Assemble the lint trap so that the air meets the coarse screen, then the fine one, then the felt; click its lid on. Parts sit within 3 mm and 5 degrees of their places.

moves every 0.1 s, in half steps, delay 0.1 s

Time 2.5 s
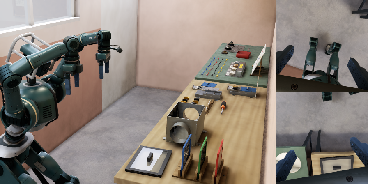C519 R432642644500600501514499599110e370618613 L460646726499600500487500401110e411613779

hold
R500498500 L500498500
R500490500e500490500 L500490500e500490500
R500480500e500480500 L500480500e500480500
R500470500e500470500 L500470500e500468500
R500462500e500462500 L500462500e500462500
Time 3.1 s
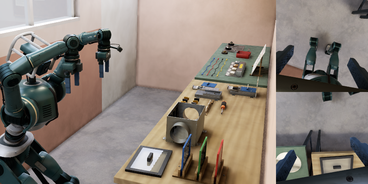C519 R432640644499600501514499599110e370616614 L460644726499600500487500401110e411611779

R500454500e501456502 L500454500e500458500
R500448500e501454504 L500448500e501458496
R500450500e501456504 L500450500e501458496
R500456500e501458502 L500456500e499458498
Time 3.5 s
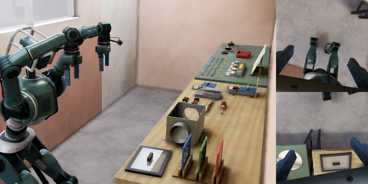C519 R432629644500600501514499599110e370605614 L460633726499600500487500401110e411600779

R500462500e499460498 L500462500e501460502
R500462500e499460498 L500462500e501460502
R500458500e500458500 L500458500e500458500
R500460500e500458500 L500460500e500458500
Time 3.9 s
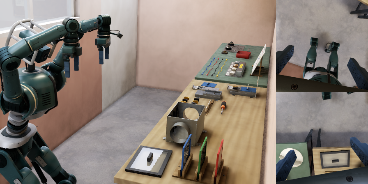C519 R432620644499600501514499599110e370596614 L460624726499600500487500401110e411591779

R500460500e500460500 L500460500e500458500
R500460500e499460498 L500460500e500458500
R500456500e500458500 L500456500e500458500
R500460500e500458500 L500458500e500458500
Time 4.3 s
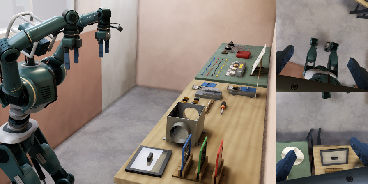C519 R432611644499600501514499599110e370587614 L460615726499600500487500401110e411582779

R500458500e500458500 L500458500e500458500
R500458500e500458500 L500458500e500458500
R500456500e500458500 L500458500e500458500
R500460500e499458498 L500462500e500458500
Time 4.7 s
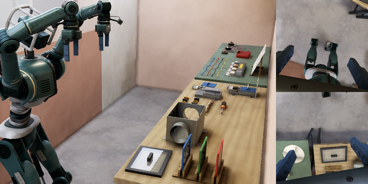C519 R432602644499600501514499599110e370578614 L460606726499600500487500401110e411573779

R500460500e500458500 L500460500e500458500
R500458500e500458500 L500456500e500458500
R500458500e500458500 L500456500e500458500
R500458500e500458500 L500458500e500458500
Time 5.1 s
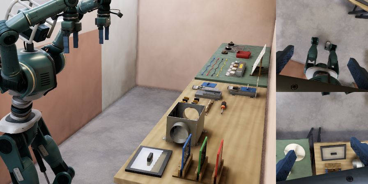C519 R432594644499600501514499599110e370571614 L460598726499600500487500401110e411566779

R500460500e500458500 L500462500e500458500
R500462500e499460498 L500462500e501460502
R500466500e499460496 L500464500e501458502
R500474500e498464494 L500474500e499462504
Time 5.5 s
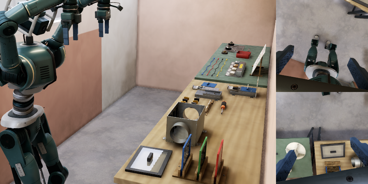C519 R432584644499600501514499599110e370560614 L460588726500600500487500401110e411555779

R500484500e499478496 L500484500e499476504
R500492500
hold
hold
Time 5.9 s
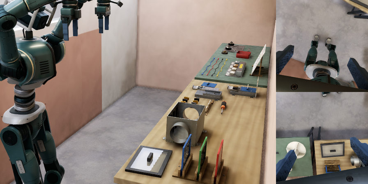C519 R432581644500600501514499599110e370557613 L459586726499600500487500401110e411552780

hold
hold
B505500501
B514501504
B525501507
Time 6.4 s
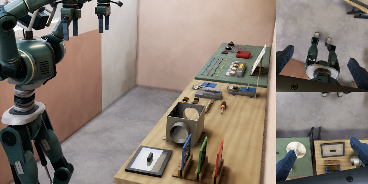C519 R432581644500600501514499599110e371557613 L460585726500600500487500401110e412552779

B535502510
B544503513
B551503515
B557503516
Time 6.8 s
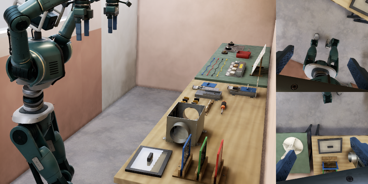C519 R451581645500600501510499599110e394557613 L476585729500600500490500400110e429552780

B563504518
B567504519
B568504520
B568505520
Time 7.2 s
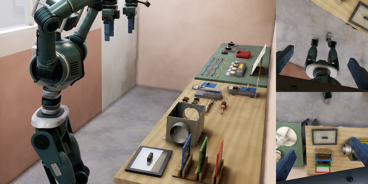C519 R483581649499600501505499600110e428557613 L503585733499600500496500400110e453552782

B568505520
B565504519
B562504518
B555503516
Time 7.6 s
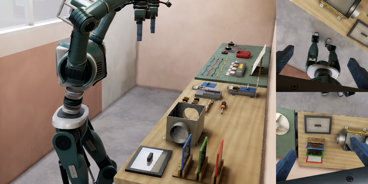C519 R511581654499600500500500600110e454557615 L527585739499600500501500400110e472552785

B548503514
B541502512
B531502509
B521501506
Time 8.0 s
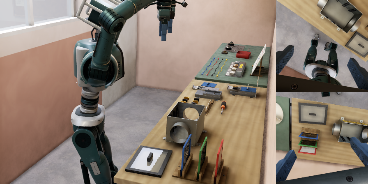C519 R538581659499600500495500600110e484557618 L549586746499600500505500400110e493552789

B511501503
hold
hold
hold
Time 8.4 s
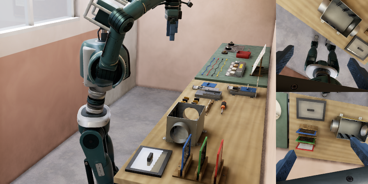C519 R542581661499600500494500600110e487557619 L553585747499600500506500400110e495552789

hold
hold
hold
hold
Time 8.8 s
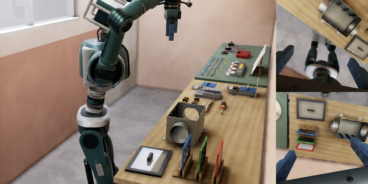C519 R542581660499600500494499600110e487557619 L553585747499600500506500400110e495552789

E499502
E489517
E473540
E460559
E460558
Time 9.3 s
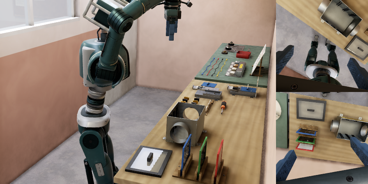C519 R542581660499600500494499600110e487557619 L553585747499600500506500400110e495552789

E473540
hold
hold
hold
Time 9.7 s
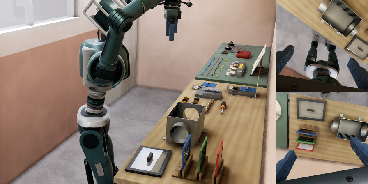C519 R542581660499600500494499600110e487557619 L553585747499600500506500400110e495552789

hold
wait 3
R499500498500502500500
R500498492499506498500
R498498484501510498500
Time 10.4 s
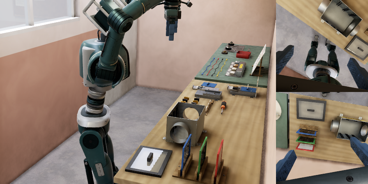C519 R542581660499600500495500600110e487557619 L553585747499600500506500400110e495552789

R496498476503514497500e480502489
R496498468503518495500e474502486
R493496460502522493500e469504484
R492496455504528493500e465508478
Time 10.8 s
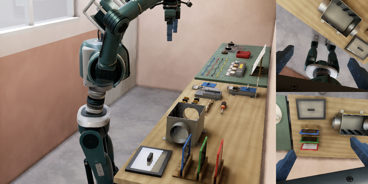C519 R541581654503600502507498600110e483558616 L553585747499600500506500400110e495552789

R490498449507532494500e462512475
R488500441509536494500e457516472
R487504435511538493500e453520471
R484508434512540492500e450524470
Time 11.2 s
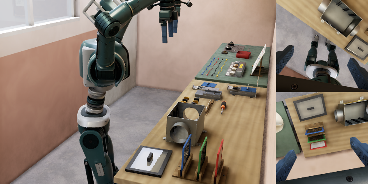C519 R539580643509599506531492595110e475560611 L553585747499600500506500400110e495552789

R482512432515542494500e449530466
R479518429517542495500e449534464
R479526429520544497500e451542464
R480534433522544498500e453548463
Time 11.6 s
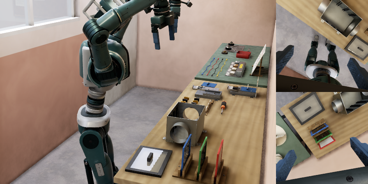C519 R534584628516598514558479579110e464566604 L553585747499600500506500400110e495552789

R481540437523542500500e457554464
R484546442525542501500e461560465
R489554451528542503500e468564465
R493560460530538504500
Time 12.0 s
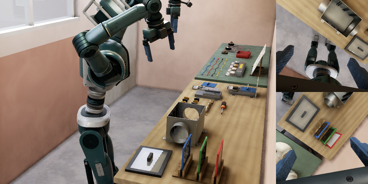C519 R531593615523594526579467551110e455578595 L553585747499600500506500400110e495552789

R500566471531534508500
R508568483530530511500e495568472
R514574490526530514500e507574471
R525586485520534520500e518568474
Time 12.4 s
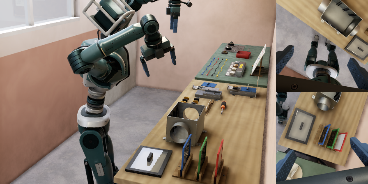C519 R532609609525587542592465518110e451598587 L553585747499600500506500400110e495552789

R535600476511538526500e529562478
R539608477504538530500e540558481
R541608485500538529500e545556484
R542604495495534528500e546550487
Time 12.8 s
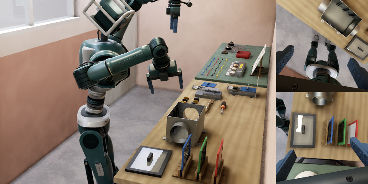C519 R538629605520589541598481493110e457607584 L553585747499600500506500400110e495552789

R542596503491530527500e556538491
R542590509488528524500e554532494
R543580520487522520500e557526497
R543566538490512515500
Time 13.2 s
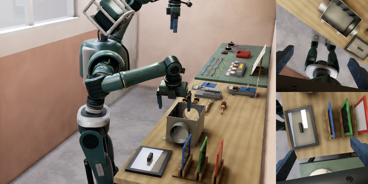C519 R547649606511594532596499471110e468616582 L553585747500600500506500400110e495552789

R546550554492504510500
R544540563494500508500e569508508 Le501500502
R540532562491496506500e566498513
R539526560489496505500e566486515 Le501500502
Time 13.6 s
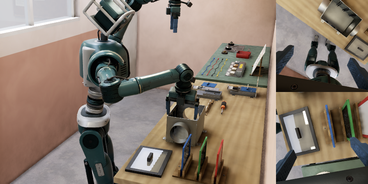C519 R556659617504596526595505469110e481620583 L553585747499600500506500400110e495552789

R533524553487496506500e561484519
R527516540486498504500e550482517
R522514534486498502500e544482517
R520512528486500502500e538478517
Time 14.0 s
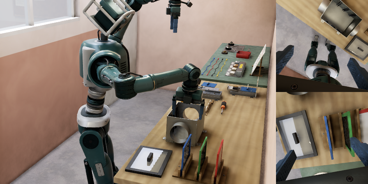C519 R564664629499599515596505471110e497616587 L553585747499600500506500400110e495552790

R516508522487500499500e531474516
R515504519487500499500e526480514
R512504513487500499500e525480514
R511504509489500499500e520480513
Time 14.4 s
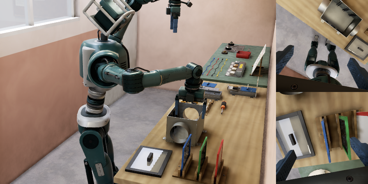C519 R567666633499600507596503471110e502612590 L553585747499600500506500400110e495552790

R508500506491500498500e513486509
R505500505494500500500e510488508
hold
R502500501498500501500
